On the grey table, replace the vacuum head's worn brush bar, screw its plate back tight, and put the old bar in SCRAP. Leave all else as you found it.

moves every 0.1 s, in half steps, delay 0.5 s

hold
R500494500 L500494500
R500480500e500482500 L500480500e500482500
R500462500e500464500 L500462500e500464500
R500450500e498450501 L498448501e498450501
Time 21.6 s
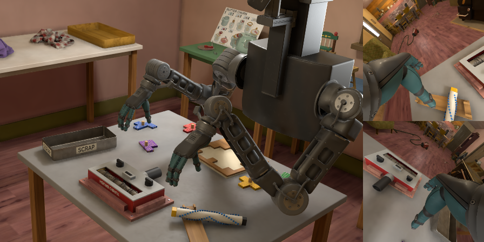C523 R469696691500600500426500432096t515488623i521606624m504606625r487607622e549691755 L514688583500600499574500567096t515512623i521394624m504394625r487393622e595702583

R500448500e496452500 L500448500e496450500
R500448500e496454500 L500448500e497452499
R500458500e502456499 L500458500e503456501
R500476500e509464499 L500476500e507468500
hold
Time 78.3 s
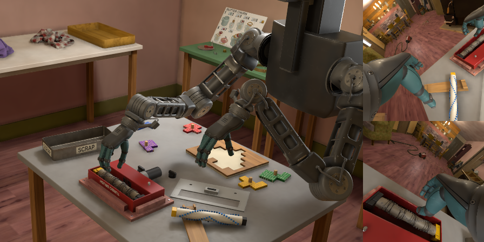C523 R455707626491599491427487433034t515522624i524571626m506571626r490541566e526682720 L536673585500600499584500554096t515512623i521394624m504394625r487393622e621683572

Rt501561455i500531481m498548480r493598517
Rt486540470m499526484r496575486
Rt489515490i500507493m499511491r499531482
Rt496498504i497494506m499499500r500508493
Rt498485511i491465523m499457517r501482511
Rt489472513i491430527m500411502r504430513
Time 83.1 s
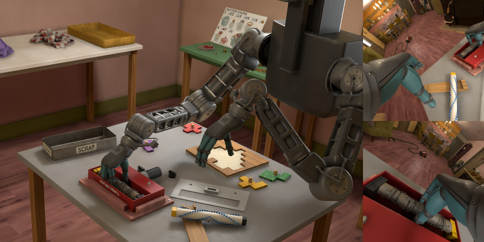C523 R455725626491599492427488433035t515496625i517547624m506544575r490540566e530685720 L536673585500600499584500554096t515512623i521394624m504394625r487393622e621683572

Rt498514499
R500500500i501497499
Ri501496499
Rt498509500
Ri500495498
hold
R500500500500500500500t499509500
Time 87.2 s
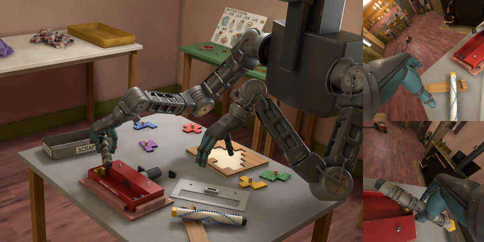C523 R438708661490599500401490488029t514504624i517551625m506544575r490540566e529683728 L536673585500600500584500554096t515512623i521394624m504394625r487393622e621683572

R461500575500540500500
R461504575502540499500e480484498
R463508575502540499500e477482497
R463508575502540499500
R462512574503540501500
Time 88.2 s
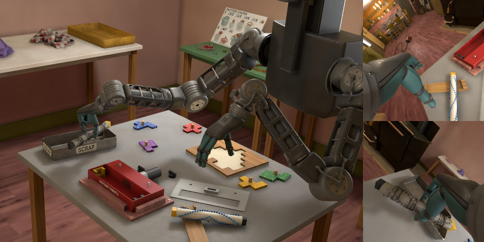C523 R418709699493599508416490554029t514504624i517551625m506544575r490540566e522678727 L536673585500600499584500554096t515512623i521394624m504394625r487393622e621683572

R474514550503528501500
R482510532503518501500
R493506516500508500500
R499502505
hold
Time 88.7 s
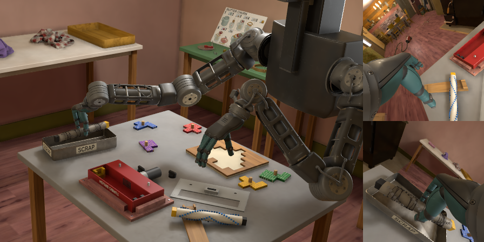C523 R409714717497599510439490579029t514504624i517551625m506544575r490540566e514669721 L536673585500600499584500554096t515512623i521394624m504394625r487393622e621683572

hold
hold
R500512500
R498526501
R498542501499500503500
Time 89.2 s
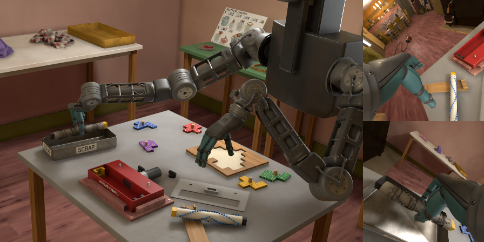C523 R407716721497599511446490583029t514504624i517551625m506544575r490540566e511664719 L536673585500600499584500554096t515512623i521394624m504394625r487393622e621683572

R499548503
R501546502
R500534500498500501500
R497524499
R498520501
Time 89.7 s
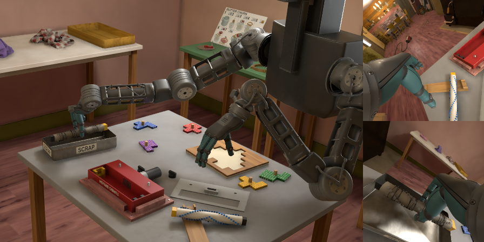C523 R407720721497599510446489583029t514504624i517551625m506544575r490540566e510664718 L536673585500600499584500554096t515512623i521394624m504394625r487393622e621683572

R500514500
hold
hold
hold
Rt502492500i500499500
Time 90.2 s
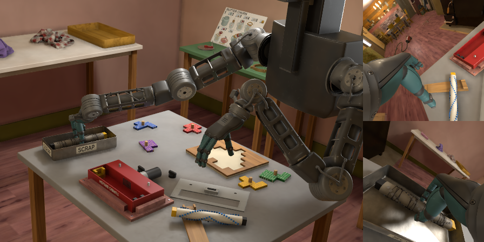C523 R407729721496599510446490583029t514504624i517551625m506544575r490540566e510662716 L536673585500600499584500554096t515512623i521394624m504394625r487393622e621683572

Rt503487499i500499500
Rt504484498i500500499
Rt501495499
Rt499505501
Rt498509501
hold
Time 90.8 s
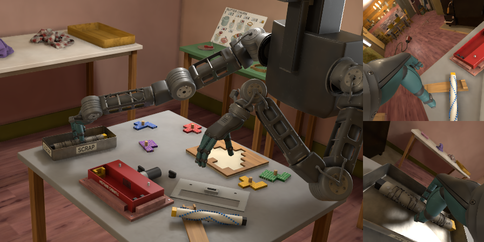C523 R407730721496599510446490583036t515497624i517551625m506544575r490540566e509662715 L536673585500600499584500554096t515512623i521394624m504394625r487393622e621683572

hold
Rt499503500
Rt499505501
Rt499506501
Rt499507500
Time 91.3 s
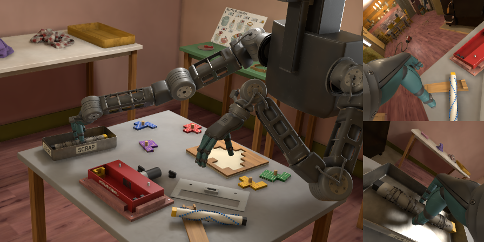C523 R407730721496599510446490583034t515497624i517547624m506544575r490540566e509662715 L536673585500600499584500554096t515512623i521394624m504394625r487393622e621683572

hold
R499496503t500505500
R497490507
R495476508
R496460505
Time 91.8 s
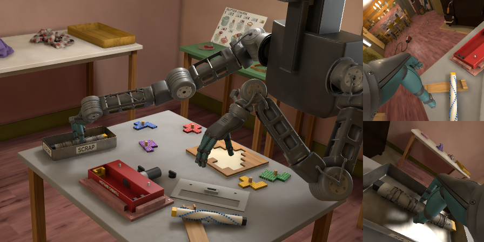C523 R407730721496599510446490583031t514500624i517549625m506544575r490540566e509662715 L536673585500600499584500554096t515512623i521394624m504394625r487393622e621683572

R498446501
R500440500
R500444500
R498456501
R500474500
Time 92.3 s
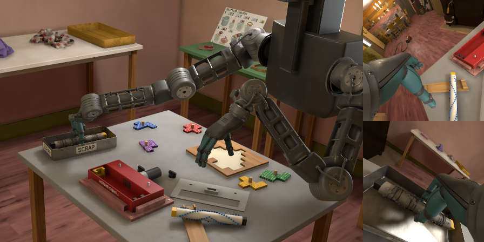C523 R406726722496599510446490583030t514502624i517550625m506544575r490540566e510663717 L536673585500600499584500554096t515512623i521394624m504394625r487393622e621683572

R500488500
hold
hold
hold
hold
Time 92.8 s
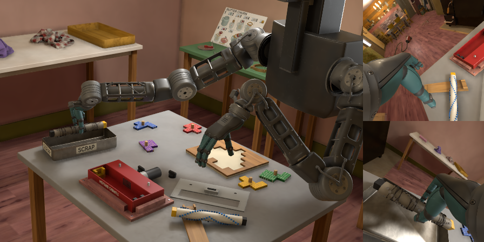C523 R406714722496599510446490583030t514502624i517550625m506544575r490540566e511664720 L536673585500600500584500554096t515512623i521394624m504394625r487393622e621683572

hold
R499500498
hold
hold
hold
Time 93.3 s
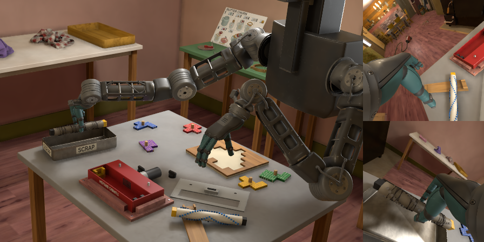C523 R406714722496599510446490583030t514502624i517550625m506544575r490540566e511664720 L536673585500600499584500554096t515512623i521394624m504394625r487393622e621683572

Rt503518495i500498499
Rt506542470
Rt507540448i501496499
Ri501491498
Ri504473496
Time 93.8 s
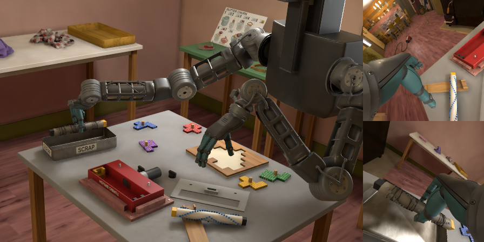C523 R406714722496599510446490583030t514502624i517550625m506544575r490540566e511664720 L536673585500600499584500554096t515512623i521394624m504394625r487393622e621683572

Rt500506477i504465494
Rt500501497i501491497
Rt500500499i500499500
Rt500499500
Rt501509506i500501500
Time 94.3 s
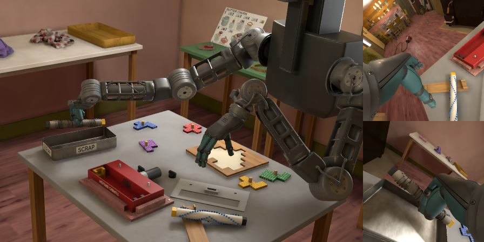C523 R406714722496599510446490583000t521544580i516555627m506544574r490540566e511664720 L536673585500600499584500554096t515512623i521394624m504394625r487393622e621683572

Rt501515508
Rt501514508
Rt499495517
Rt498480520
Rt500484519i501491498
Rt500485516
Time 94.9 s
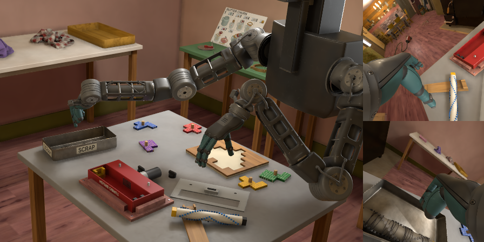C523 R406714722496599510446490583000t521548583i517548624m506544574r490540566e511664720 L536673585500600499584500554096t515512623i521394624m504394625r487393622e621683572

Rt500488513
Rt499485511
Rt498483509
Rt497482507
Rt497484505
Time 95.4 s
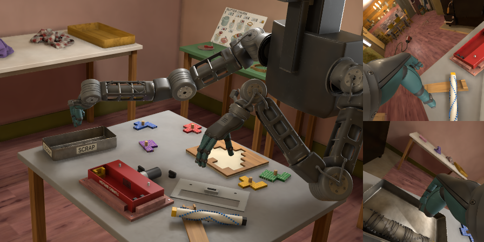C523 R406714722496599510446490583000t520538607i517548625m506544575r490540566e511664720 L536673585500600499584500554096t515512623i521394624m504394625r487393622e621683572

Rt498483503
Rt498483500
R504498495500498500500t498485498 L505500492
R512492486500492500500 L513500478
R528484472500484500500 L527500456
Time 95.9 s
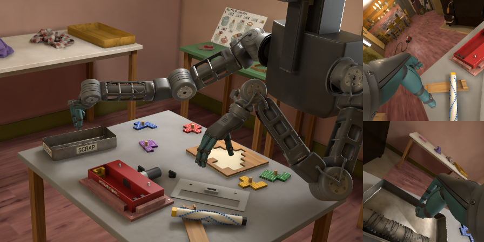C523 R406714722496599510446490583017t518514624i517547624m506544575r490540566e511664720 L536673585500600499584500554096t515512623i521394624m504394625r487393622e621683572

R543474456500474500500e539550538 L543500435
R557470443500468500500e546552542 L553500417
R565472433500462500500 L557500408
R568476430500462500500 L558500402
R569482429501460502500 L560500401
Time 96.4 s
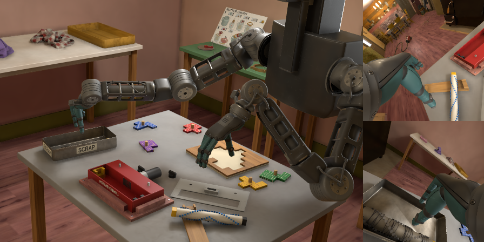C523 R407712720495599510443490582039t515492624i517547624m506544575r490540566e513668722 L537673582500600499584500554096t515512623i521394624m504394625r487393622e624683570

R568490427500460500500 L560500401
R570496426500460500500 L560500401
R570498426500462500500 L560500401
R568500427500462500500e532518523 L560498401
R568502427500460500500 L559498404
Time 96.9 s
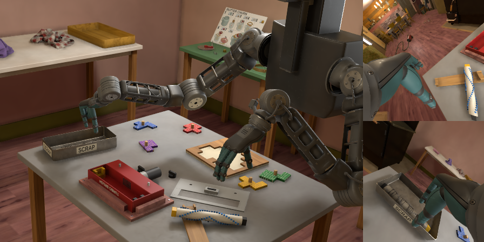C523 R422706705492599508422489561039t515491624i517547624m506544575r490540566e525680732 L551673561500600500584500554096t515512623i521394624m504394625r487393622e643681564

R568500427500460500500 L555500409
R570500426500460500500 L546500424
R570500426500462500500 L535500445
R569500429501462502500 L518500468
R568498427501460502500 L508502486
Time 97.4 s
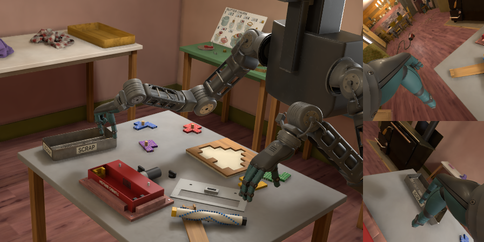C523 R440705687489599506406488532039t515491624i517547624m506544575r490540566e534686737 L567673537500600500584500554096t515512623i521394624m504394625r487393622e659678562

R570498426500460500500e510504506
R570500426500460500500e507502503
R568500427500460500500e505504501
R568500427500460500500e506504494
R570498426500462500500e504504491
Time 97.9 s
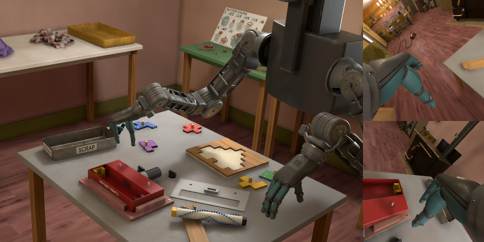C523 R457705669486599502401486498039t515491624i517547624m506544575r490540566e540689739 L576673522501600500584500554096t515512623i521394624m504394625r487393622e665676562

R570498426500462500500
R570500426500460500500 L500500500
R568500427500460500500
R568500427498460501500
R568500427498460501500
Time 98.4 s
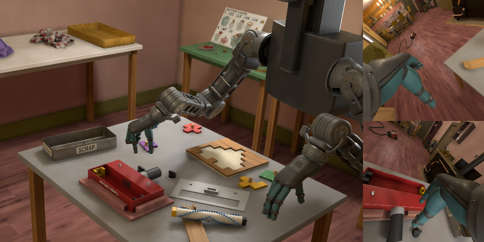C523 R475705651486599498408486464039t515491624i517547624m506544575r490540566e541690739 L576673522501600499584500554096t515512623i521394624m504394625r487393622e665676562

R570504426500460500500
R570506426500462500500
R568508427500462500500
R569510429500460500500
R568512427500460500500
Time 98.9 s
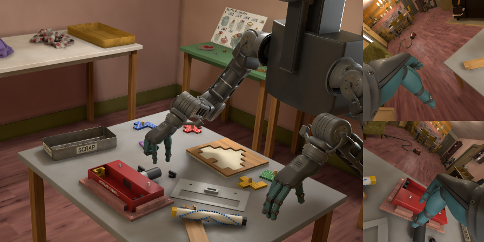C523 R493705632486599494425485436039t515491624i517547624m506544575r490540566e541691733 L576673522501600499584500554096t515512623i521394624m504394625r487393622e665676562

R568514427500460500500
R568516427500460500500
R568516427500460500500
R566516431500462500500
R562514433499464503500
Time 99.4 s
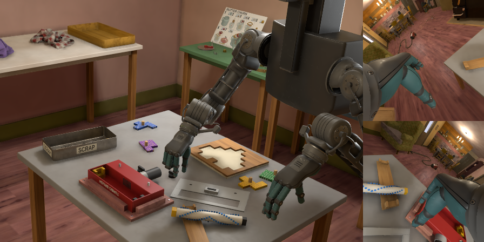C523 R510707614488599490451486414039t515491624i517547624m506544575r490540566e540691724 L576673522501600499584500554096t515512623i521394624m504394625r487393622e665676562

R552512443498470501500
R538508459500478500500
R521506476500486500500
hold
hold
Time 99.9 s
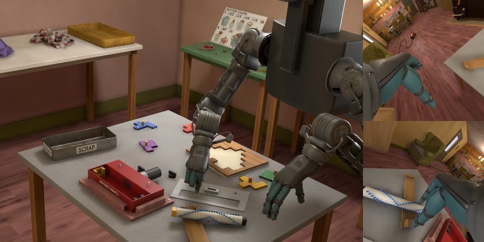C523 R528711596492599488482486403039t515491624i517547624m506544575r490540566e539690712 L576673522501600499584500554096t515512623i521394624m504394625r487393622e665676562

hold
R500498500
hold
hold
hold
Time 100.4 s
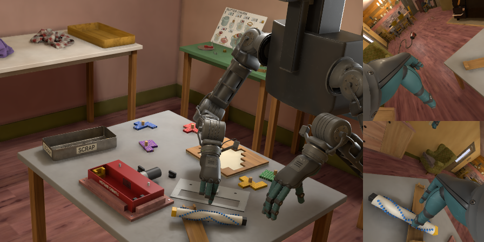C523 R535713589493599486496486401039t515491624i517547624m506544575r490540566e539689707 L576673522501600499584500554096t515512623i521394624m504394625r487393622e665676562

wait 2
R502506499504500500500
R503514498511500498500
R503528493518502499500
R502538492525502499500
R502542492527502498500
R502538492522502498500
R501536495516502500500
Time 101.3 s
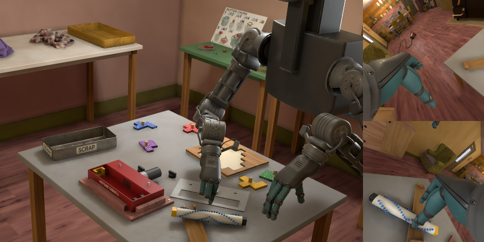C523 R535714589493599489496489401039t515491624i517547624m506544575r490540566e539689706 L576673522501600499584500554096t515512623i521394624m504394625r487393622e665676562

R501534497
R502532499
R501532502
R502528503
R500524504
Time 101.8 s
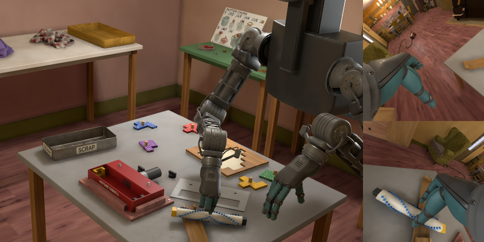C523 R536723588494600508494508400039t515491624i517547624m506544575r490540566e539686697 L576673522501600499584500554096t515512623i521394624m504394625r487393622e665676562

R499514503
hold
hold
hold
Rt500514501
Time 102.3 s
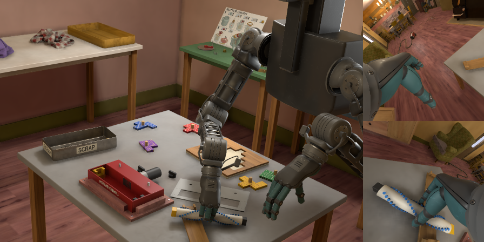C523 R536730588494599509494509401039t515491624i517547624m506544575r490540566e541688697 L576673522501600499584500554096t515512623i521394624m504394625r487393622e665676562

hold
hold
Rt501513499
Rt501517498
Rt501519497
Rt501517497
